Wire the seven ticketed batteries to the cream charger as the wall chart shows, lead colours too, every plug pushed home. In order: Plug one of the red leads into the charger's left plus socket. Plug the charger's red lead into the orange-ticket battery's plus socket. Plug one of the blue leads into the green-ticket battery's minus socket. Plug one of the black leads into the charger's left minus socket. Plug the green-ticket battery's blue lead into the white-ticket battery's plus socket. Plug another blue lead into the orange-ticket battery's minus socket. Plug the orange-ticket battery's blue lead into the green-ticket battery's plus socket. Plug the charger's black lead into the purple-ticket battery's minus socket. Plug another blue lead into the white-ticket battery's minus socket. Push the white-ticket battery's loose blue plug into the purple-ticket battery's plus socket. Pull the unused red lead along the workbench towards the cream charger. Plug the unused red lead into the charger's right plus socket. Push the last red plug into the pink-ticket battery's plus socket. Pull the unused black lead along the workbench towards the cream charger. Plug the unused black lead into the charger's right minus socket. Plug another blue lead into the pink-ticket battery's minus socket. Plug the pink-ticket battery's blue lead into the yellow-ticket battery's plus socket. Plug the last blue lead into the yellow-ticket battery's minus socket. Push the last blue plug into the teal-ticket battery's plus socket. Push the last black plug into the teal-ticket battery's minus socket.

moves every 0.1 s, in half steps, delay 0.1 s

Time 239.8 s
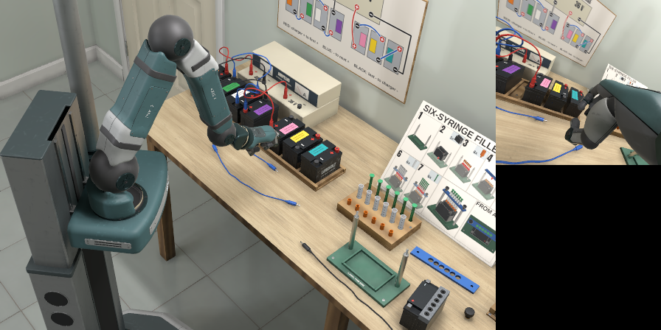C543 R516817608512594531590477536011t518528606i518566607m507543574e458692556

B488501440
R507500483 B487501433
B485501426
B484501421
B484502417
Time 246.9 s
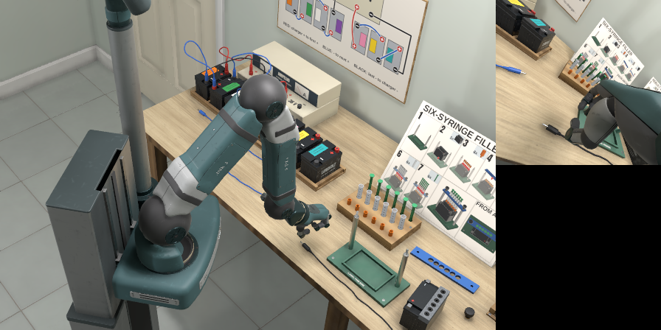C543 R549843551507600504586491550011t518528606i518566607m507543574e510706524

R497544495492494502500
R499522498
R500506500
R500500500500500500500
hold
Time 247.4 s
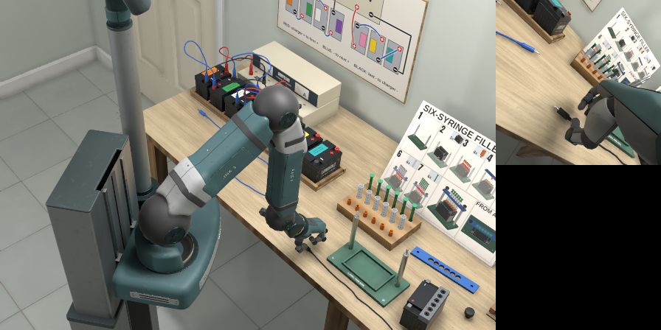C543 R548854549506600497583496555011t518528606i518566607m507543574e516714527

hold
R500498500
R499498503
R498498505500498500500
R498498505
R498498505
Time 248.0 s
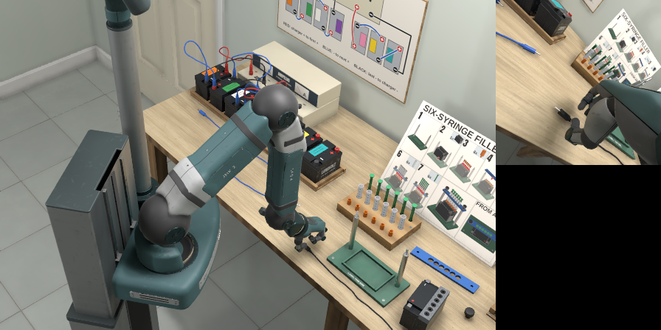C543 R548853549506600497583496556011t518528606i518566607m507543574e516714527

hold
R499498503
hold
hold
R497520504500498500500
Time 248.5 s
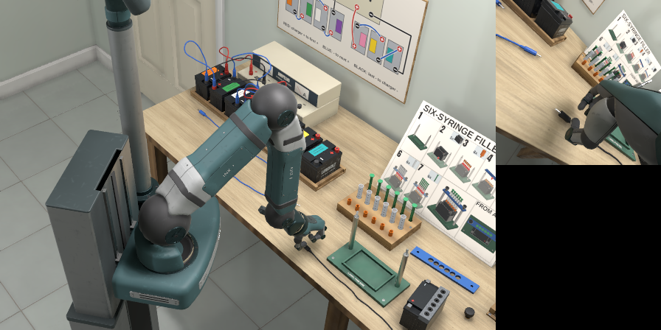C543 R547853550506600498583496556011t518528606i518566607m507543574e515713528

R493540508500496500500t500503499i500497499m500500499
R495542507t500501500i500500501m499500500
R497532504t500504499i501496499m500500499
R498518501t500500501i500500501m500500501
Rt500503499i500496498m500500499
